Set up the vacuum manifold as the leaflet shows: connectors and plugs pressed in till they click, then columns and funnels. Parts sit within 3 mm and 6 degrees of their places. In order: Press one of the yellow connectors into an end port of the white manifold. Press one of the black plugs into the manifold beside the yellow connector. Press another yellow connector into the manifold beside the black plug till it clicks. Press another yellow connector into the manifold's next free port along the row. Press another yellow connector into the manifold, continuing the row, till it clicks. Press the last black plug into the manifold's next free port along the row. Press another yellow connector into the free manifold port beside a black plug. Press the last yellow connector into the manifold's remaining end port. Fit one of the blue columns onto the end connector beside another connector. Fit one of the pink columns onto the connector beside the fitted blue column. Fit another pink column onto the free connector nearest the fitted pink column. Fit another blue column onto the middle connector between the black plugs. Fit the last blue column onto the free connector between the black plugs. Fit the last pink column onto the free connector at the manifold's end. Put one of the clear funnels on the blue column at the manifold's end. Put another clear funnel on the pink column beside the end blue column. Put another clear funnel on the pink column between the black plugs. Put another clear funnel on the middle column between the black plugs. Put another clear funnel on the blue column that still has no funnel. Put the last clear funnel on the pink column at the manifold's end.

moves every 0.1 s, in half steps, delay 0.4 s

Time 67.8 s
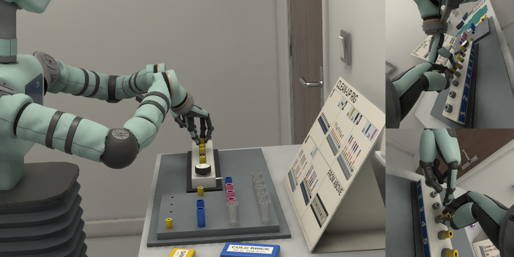C515 R499621676508600498577495564005t513529604i520546605m505548604e451599595 L489619693516597480438526574000t528435580i524408602m505466553e428601778

R499504498 L507514488
L500522496
R498506501 L495528503
R500506500 L493536508
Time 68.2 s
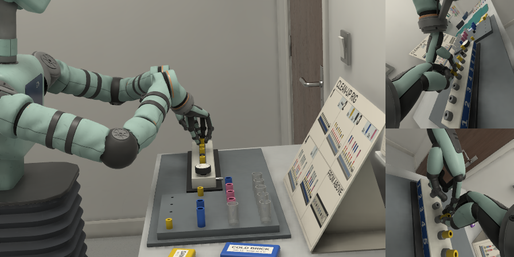C515 R499621676508600498577495564005t513530604i520547606m505549605e451599595 L492621689516597480438526574000t528435580i524408602m505466553e431602774

R498506501 L493542508i500506502
R498508501m500494497 L495546507i500508504
L495546509
R501508502 L497546508i499518510
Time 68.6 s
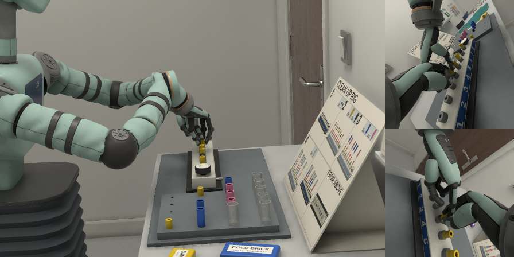C515 R499622676508600498577495564005t512530604i520546605m505549605e451600595 L492625688517596479439528574000t528435580i525400599m505466553e430605773

L500538504i498524514
Li498528516
Li497533518
Li497536519
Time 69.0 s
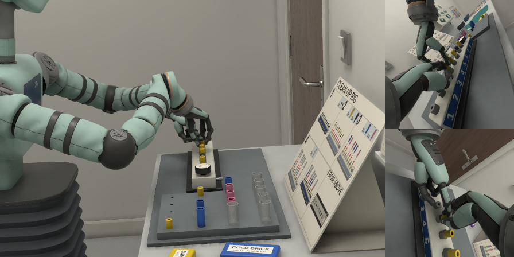C515 R498622676508600498577495564005t512529604i520546605m505550605e451600595 L491631690519595476439531573000t528435580i526386588m505466553e426609775

Rt501508497i500498499m500495498 L502520495i497536519
R501500497t500503499i500499499m500498499 L507502488i497539519
R501498497t500499500i500501500m500501500 L513484480i496542517
Rt500499500i500501500m500501500 L515472480i496539513e541476475
